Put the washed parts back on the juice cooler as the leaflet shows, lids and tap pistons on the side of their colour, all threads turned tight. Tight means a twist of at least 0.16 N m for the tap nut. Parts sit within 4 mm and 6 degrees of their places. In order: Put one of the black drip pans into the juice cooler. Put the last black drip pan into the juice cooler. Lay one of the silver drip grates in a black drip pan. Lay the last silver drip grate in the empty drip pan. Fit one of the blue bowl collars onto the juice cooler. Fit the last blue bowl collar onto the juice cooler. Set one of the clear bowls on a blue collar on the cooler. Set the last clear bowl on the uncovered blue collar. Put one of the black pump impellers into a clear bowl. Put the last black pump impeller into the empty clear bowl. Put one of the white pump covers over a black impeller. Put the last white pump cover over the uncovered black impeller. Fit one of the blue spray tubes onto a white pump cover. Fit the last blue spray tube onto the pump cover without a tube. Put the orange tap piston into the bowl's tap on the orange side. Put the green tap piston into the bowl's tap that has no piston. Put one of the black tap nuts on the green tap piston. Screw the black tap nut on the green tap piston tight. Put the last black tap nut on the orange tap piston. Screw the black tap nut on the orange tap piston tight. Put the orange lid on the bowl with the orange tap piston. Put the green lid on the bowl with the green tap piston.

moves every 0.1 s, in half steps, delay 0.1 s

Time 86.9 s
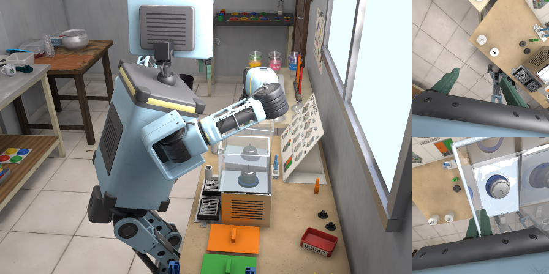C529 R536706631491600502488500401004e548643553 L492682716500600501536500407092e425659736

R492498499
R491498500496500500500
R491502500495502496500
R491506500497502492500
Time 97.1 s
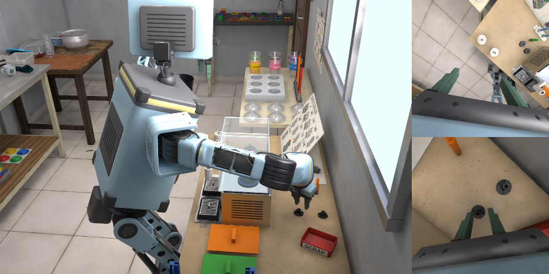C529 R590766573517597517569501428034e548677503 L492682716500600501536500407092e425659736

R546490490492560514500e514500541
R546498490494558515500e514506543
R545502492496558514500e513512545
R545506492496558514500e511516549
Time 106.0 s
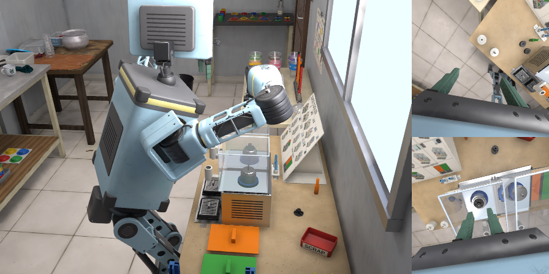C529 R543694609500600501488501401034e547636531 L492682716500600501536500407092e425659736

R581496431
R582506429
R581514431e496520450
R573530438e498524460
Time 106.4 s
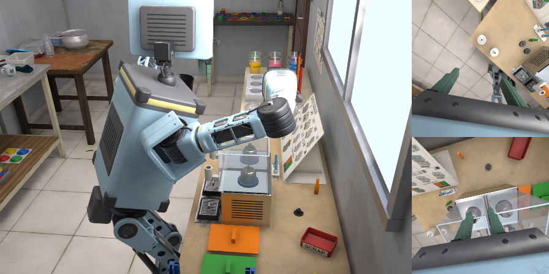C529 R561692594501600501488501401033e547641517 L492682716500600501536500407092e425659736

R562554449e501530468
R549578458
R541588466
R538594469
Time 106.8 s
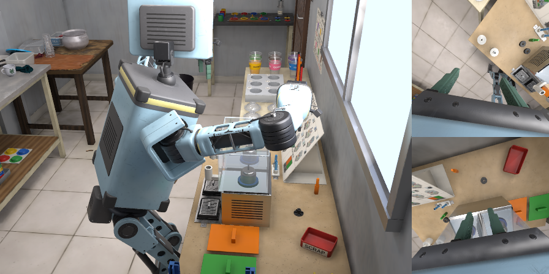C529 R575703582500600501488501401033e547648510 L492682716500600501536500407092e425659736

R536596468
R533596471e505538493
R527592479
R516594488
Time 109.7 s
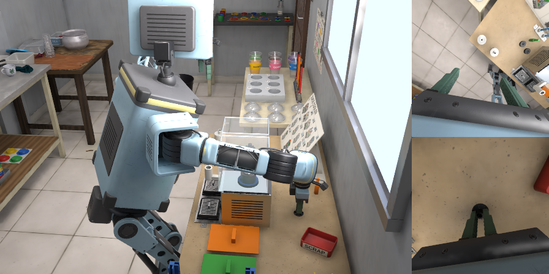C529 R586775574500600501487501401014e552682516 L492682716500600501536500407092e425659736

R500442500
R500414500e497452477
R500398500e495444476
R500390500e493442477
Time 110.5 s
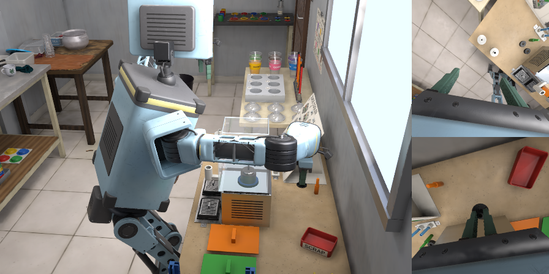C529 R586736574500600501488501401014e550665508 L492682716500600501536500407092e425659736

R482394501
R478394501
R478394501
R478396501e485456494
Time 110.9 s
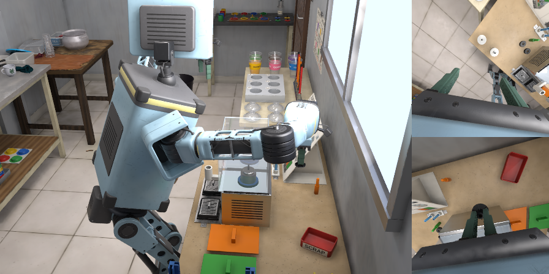C529 R581712574500600501488501401014e547655505 L492682716500600501536500407092e425659736

R473398501500500500500e483450495
R457414503
R436436502
R414458501
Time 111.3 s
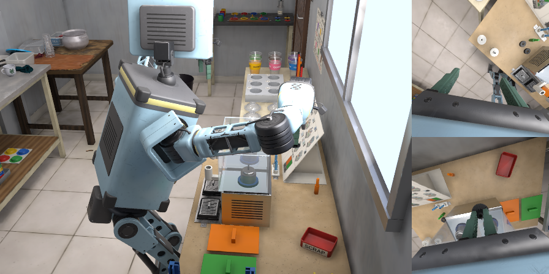C529 R573692574501600501488501401014e544645503 L492682716500600501536500407092e425659736

R400474499
R394488501e483486479
R394500503e483482484
R403524503
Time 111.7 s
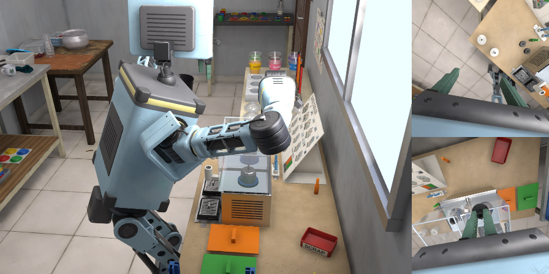C529 R551687574502600500488501401014e540641498 L492682716500600501536500407092e425659736

R420548502
R451574502
R479590502
R496584500
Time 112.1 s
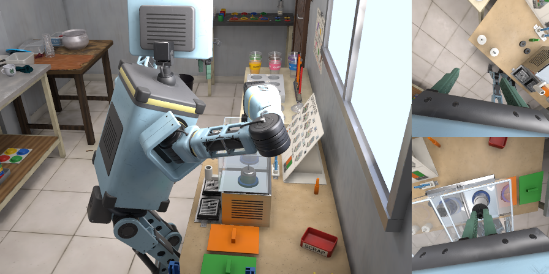C529 R537700574501600500488500401014e539642497 L492682716500600501536500407092e425659736

R500566500e510524502
R500536500
hold
R500500500
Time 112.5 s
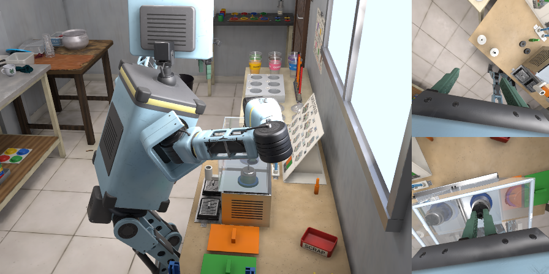C529 R537711574501600501488501401014e542648497 L492682716500600501536500407092e425659736

hold
R497502501
R488508503
R479516504
R484522502
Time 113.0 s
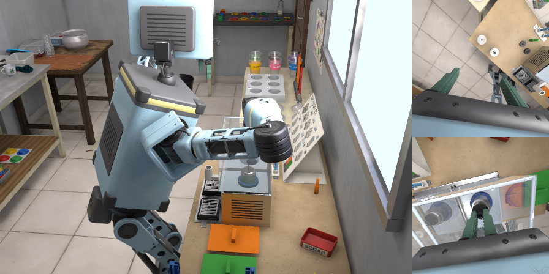C529 R536712574501600501488501401014e542648498 L492682716500600501536500407092e425659736

R493524501
R500526500
R500528500
R500522500
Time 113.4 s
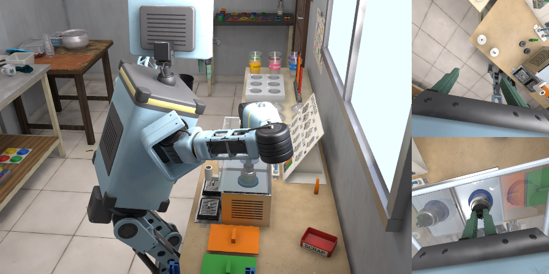C529 R534717575501600501488501401014e543650499 L492682716500600501536500407092e425659736

R500512500
hold
hold
R500502500499502502515
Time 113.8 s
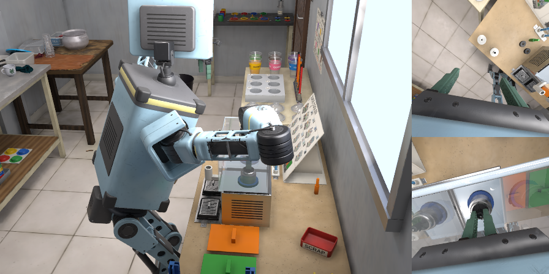C529 R533720575501600501488501401014e544652499 L492682716500600501536500407092e425659736

hold
R500500500500500500500
hold
R500484500 L502512501500502500500
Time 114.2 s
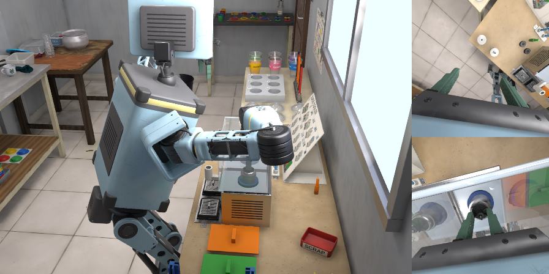C529 R533720575500600500487500401029e544652499 L492682716500600501536500407092e425659736

R500458500 L509536504500506500500
R500428500e484462491 L514562508500512500460
R500406500e480452491 L517582510500516500460
R502404490500498500500e477464483 L519592511500518500460
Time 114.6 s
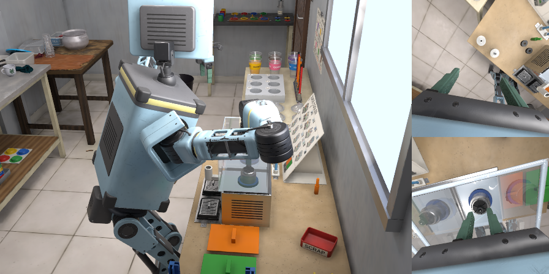C529 R533712574500600501487501401029e542648498 L494689717500600501531501405089e425662737

R506416472500492500500e473480468 L521596512500518500465
R509438445500486500500e465502445 L521594512500518500500
R515460417500478500500e453524423 L521592512501518498500
R516484400500472500500e445546412 L522594510501518498500
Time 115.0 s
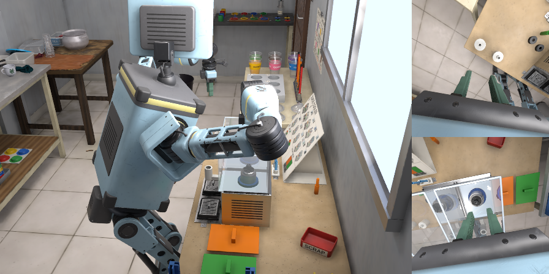C529 R534693568501600501493501400029e536643490 L498710720500600500517500402040e425667737

R516500394500472500500e438558413 L522594510500516500500
R519512393498472499500e433562420 L523594512498516499500
R520520395498472499500 L522596514498518499500
R515538406498474499500 L520594513501518498500
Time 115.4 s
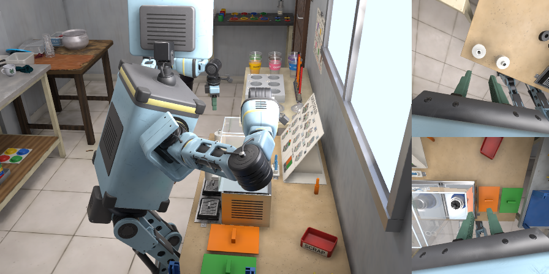C529 R539692545501600501514501401029e522655471 L503731722500600500504500400040e428671737

R513562425497480501500 L521594512501518498500
R510582443497486501500 L520584509500516500500
R508594458498488499500 L516568509500512500500
R506590467499490497500 L508542506501508498500e516506498
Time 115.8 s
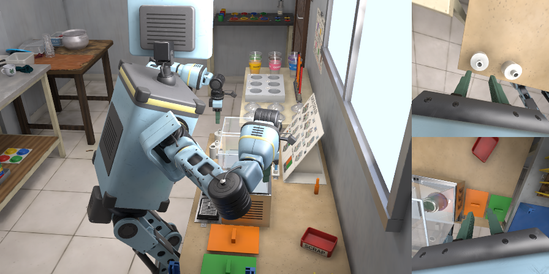C529 R542704528501600500529500404029e508668461 L508751725500600500491500400040e434678736

R503574473500494500500 L504516502
R502550481500496500500
L500500500
R500504500
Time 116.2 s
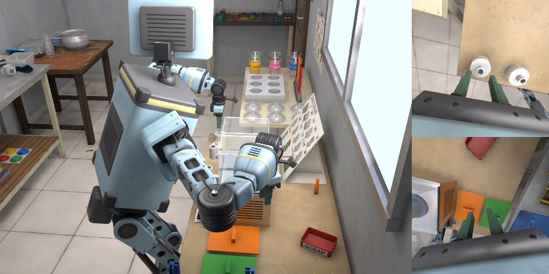C529 R543720522501600500535500406029e501674458 L509757725501600500487500401040e437678736

hold
hold
L500522500
L500544500501500503500
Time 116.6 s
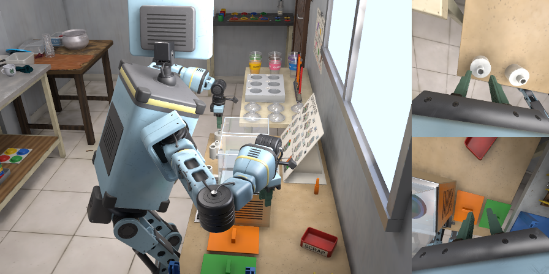C529 R543721522501600500535499406029e501674457 L509757726501600500487500401040e436678736

L500546500
L503534499
L500522500
L500512500
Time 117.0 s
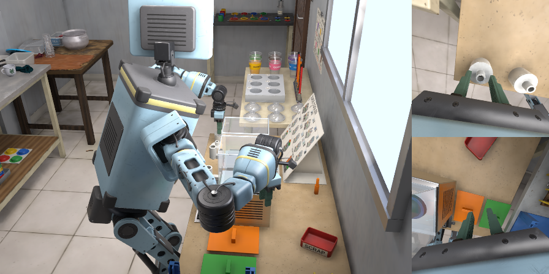C529 R543721522501600500535499406029e501674457 L509766726500600500487500401040e439682736

L500504500
hold
L500500500500500500460
hold
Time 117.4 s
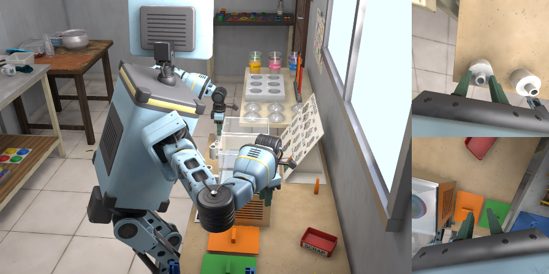C529 R543721522501600500535499406029e501674457 L509767726500600500487500401039e440682735

hold
hold
L500496500
L501474498
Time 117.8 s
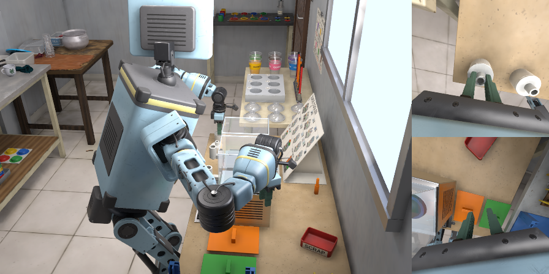C529 R543721522501600500535499406029e501674457 L509767726500600500487500401020e440682735

L504450491
R500500500 L509434469500498500500
L515426446500494500500
L520422435500494500500e521474498
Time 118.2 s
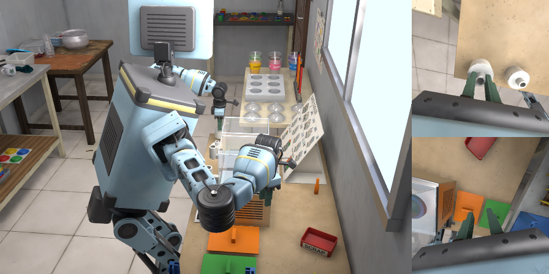C529 R543721522501600500535499406029e501674457 L510758722500600500488500401020e438680736

L522424431500494500500e530472496
L523424429500494500500
L521424428499494502500
L521422428497494501500
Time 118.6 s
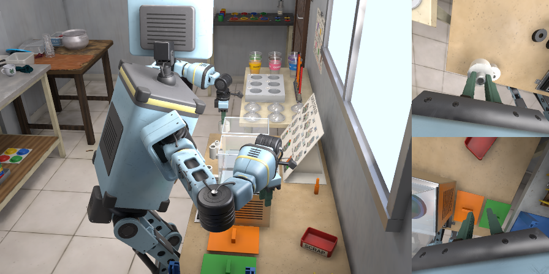C529 R543721522501600500535499406029e501674457 L515741707500600501493501400020e444674735

L521424428498494499500
L523424429500494500500
L523424429500492500500e555464479
L523422429500492500500e558458473
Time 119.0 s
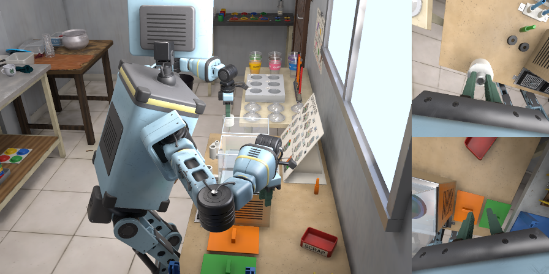C529 R543721522501600500535499406029e501674458 L520724692500600500497500400020e455669732

L520422430499494502500e554460471
L521422428499494502500e557460466
L523424429500494500500e556460462
L523424429500494500500e551454459
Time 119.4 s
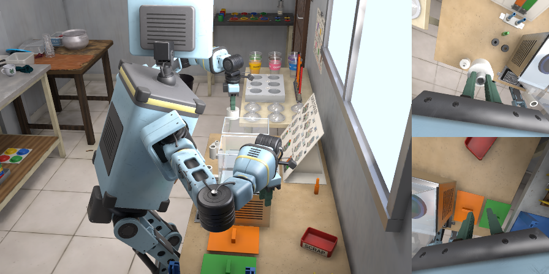C529 R543721522501600500535499406029e501674457 L524706676500600500503500400020e467660726

L523424429498494499500
L521424428500494500500
L522426426500494500500
L526444417500492500500
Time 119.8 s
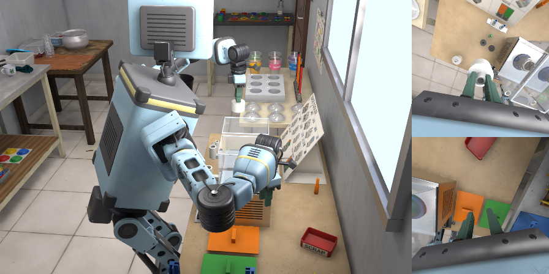C529 R543721522501600500535499406029e501674457 L529689660500600500508500400020e479650715

L530464408500492500500
L530474402500492500500e550470422
L529480399499490497500e545472419
L530492397499490497500e542480416
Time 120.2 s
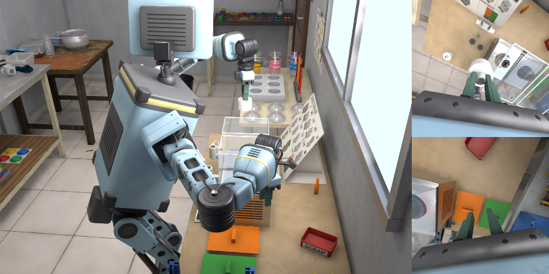C529 R543721522501600500535499406029e501674458 L535680640499600501514501401020e490642699

L530508402498492499500
L526530415500494500500
L520556435500494500500
L512578464
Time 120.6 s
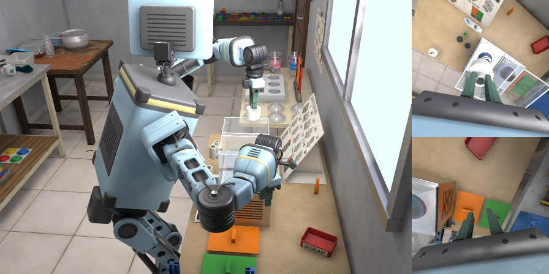C529 R543721522501600500535499406029e501674457 L542681619499600500520501402020e499641681

L505592489
L500584500e508538512
L499566502e505528509
L500534500e501516507
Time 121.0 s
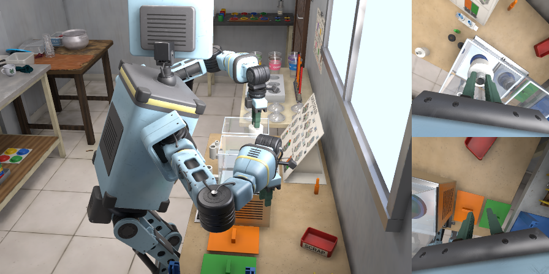C529 R543721522501600500535499406029e501674457 L544700614500600500522500402020e503649679

L500512500e499502502
Re500504500 Le498498499
hold
hold
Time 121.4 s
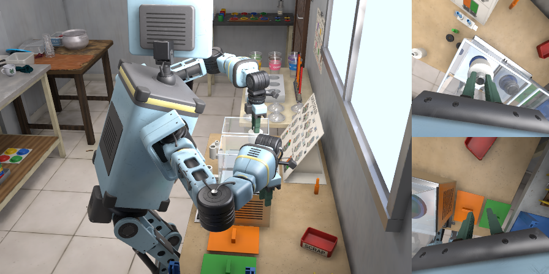C529 R543721522501600500535499406029e501674457 L544704614500600500522500402020e503651680

hold
hold
hold
L484506497
L470512493
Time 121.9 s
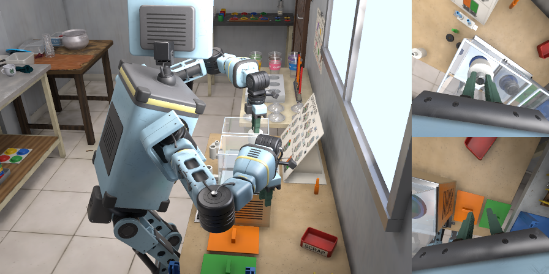C529 R543721522501600500535499406029e501674458 L544704615500600500522500402020e504651680

L472516494
L482520496
L492526499
L498528499
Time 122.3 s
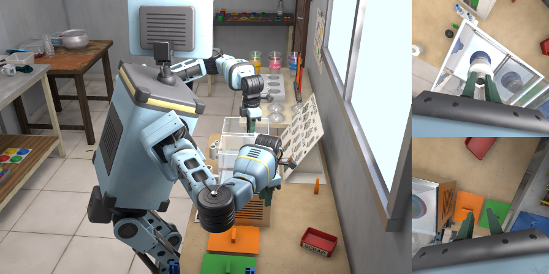C529 R543721522501600500535499406029e501674458 L538709613500600500522500402020e503654682

L500528500
L500526500
L500518500
L500510500
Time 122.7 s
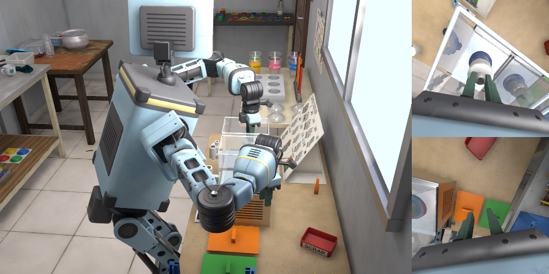C529 R543721522501600500535499406029e501674458 L538714613500600500522500402020e504656682

hold
hold
L500502500500500500515
hold
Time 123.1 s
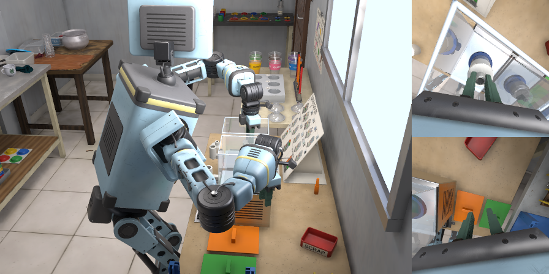C529 R543721522501600500535499406029e501674458 L538715613500600500522500402020e504657682

hold
hold
L500494500
L500472500
L500444500e495468498
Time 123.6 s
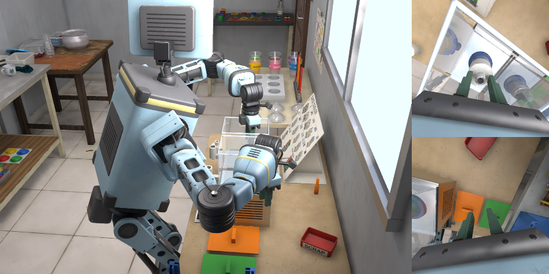C529 R543721522501600500535499406029e501674458 L538715613500600500522500402035e504657682

L499422502e491454496
L496412509500500500505e485452504
L487422534500504500500
L477444562500508500500
